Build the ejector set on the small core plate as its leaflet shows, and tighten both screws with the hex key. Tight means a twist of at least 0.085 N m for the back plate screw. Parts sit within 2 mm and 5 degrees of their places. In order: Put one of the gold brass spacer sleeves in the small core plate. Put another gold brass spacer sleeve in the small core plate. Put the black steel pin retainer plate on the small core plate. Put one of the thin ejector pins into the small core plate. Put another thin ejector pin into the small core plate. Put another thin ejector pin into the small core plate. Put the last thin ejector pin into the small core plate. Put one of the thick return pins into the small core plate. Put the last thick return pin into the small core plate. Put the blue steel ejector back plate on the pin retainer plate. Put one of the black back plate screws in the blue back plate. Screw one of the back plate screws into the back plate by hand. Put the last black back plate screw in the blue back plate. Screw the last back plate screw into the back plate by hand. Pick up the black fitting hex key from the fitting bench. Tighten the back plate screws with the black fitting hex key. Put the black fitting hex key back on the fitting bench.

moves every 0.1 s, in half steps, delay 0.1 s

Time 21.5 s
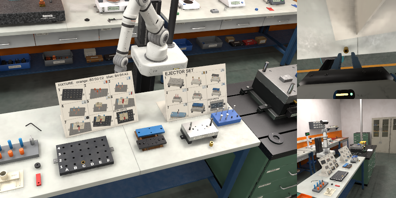C539 R480772605500600500406500467030e499628633

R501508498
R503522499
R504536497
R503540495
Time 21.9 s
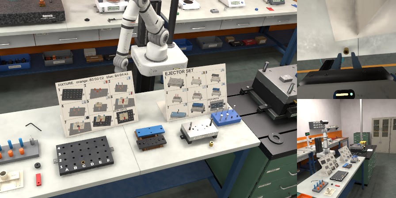C539 R480776605500600500406500467030e497630630

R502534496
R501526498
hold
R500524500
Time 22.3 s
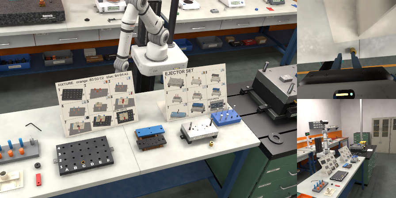C539 R480779604499600499406499467030e496632627

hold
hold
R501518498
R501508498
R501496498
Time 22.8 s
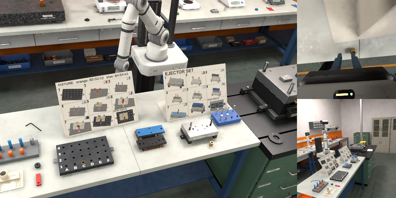C539 R481779604499600499406499467030e497632628

R499482497
R490472493
R479472487
R475484483
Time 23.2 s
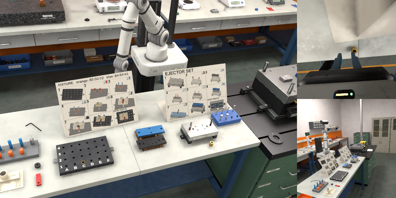C539 R479775603500600500406500467030e498630630

R477492484
R487498491
hold
hold
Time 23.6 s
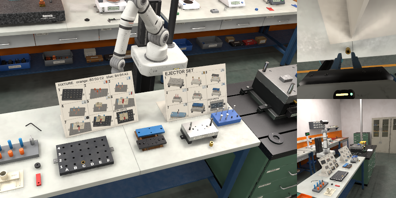C539 R476774601500600500406500467030e497630630

R500500500
hold
R496508498
R496518496
R496530496
R496534496
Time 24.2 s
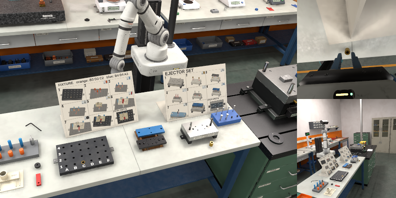C539 R475776600500600500406500467030e495633628

R497530496
R498522499
R500512500
hold
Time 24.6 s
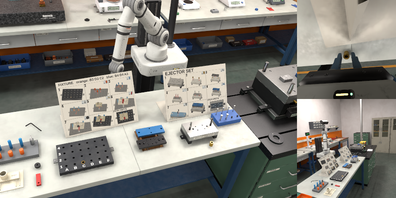C539 R474782599500600500406500467030e493636625

hold
hold
R500498500500500500470
hold
R500500500
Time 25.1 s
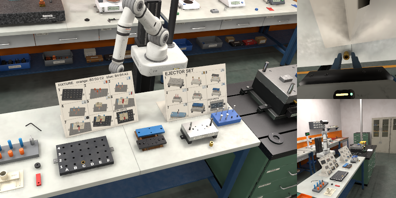C539 R474782599500600500406500467022e493636625

hold
hold
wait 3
R500488500
R500468500
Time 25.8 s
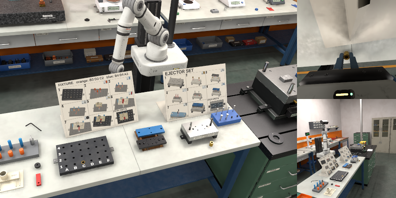C539 R474782599500600500406500467018e493636626

R500434500500504500500
R500408500500510500500
R500388500500512500500
R502382501500514500500
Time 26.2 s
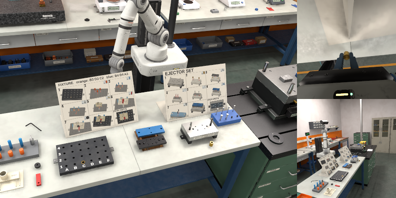C539 R474767599500600500404500471018e501625636

R503380504500514500500
R506382505500514500500
R511382510501514498500
R517384515501516498500
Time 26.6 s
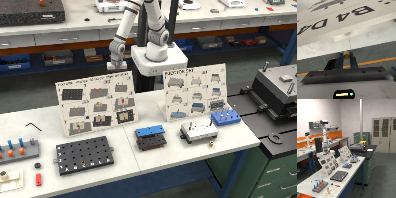C539 R475743600500600500402500481018e513614652

R525386522501516498500
R533388528500516500500
R542396537500518500500
R551404546502518501500
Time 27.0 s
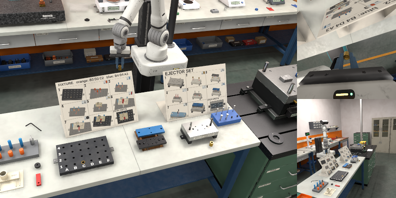C539 R481720605500600499400500492018e527608670

R562420556503518499500
R571434563501518498500
R580454572501518498500
R587468575501516498500
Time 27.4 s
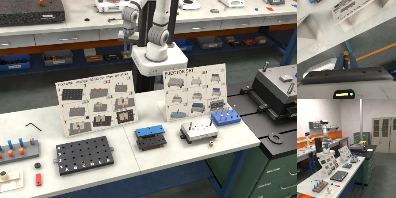C539 R494704617500600500400500506018e542608691

R592482575501514498500
R575492560501512498500
R540498531
R512500508
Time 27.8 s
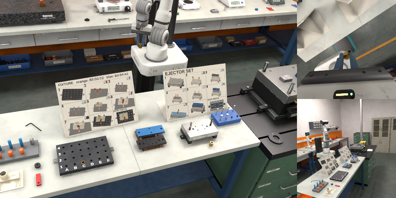C539 R510701631500600500401500515018e550612709

hold
hold
R507506481500504500500
R514512455500510500500
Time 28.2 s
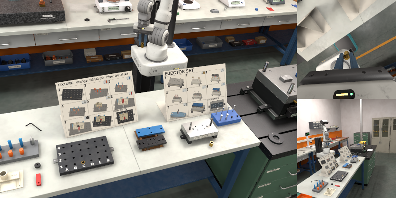C539 R510701631500600500401500515018e549612708

R524520425500516500500
R533526404500522500500
R538528394498524499500
R540530390498524499500
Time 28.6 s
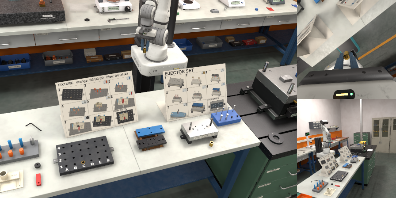C539 R516705616500600501404499528018e539608693

R543530392498524499500
R547530394498526499500
R550532396498526499500
R556532398498526499500
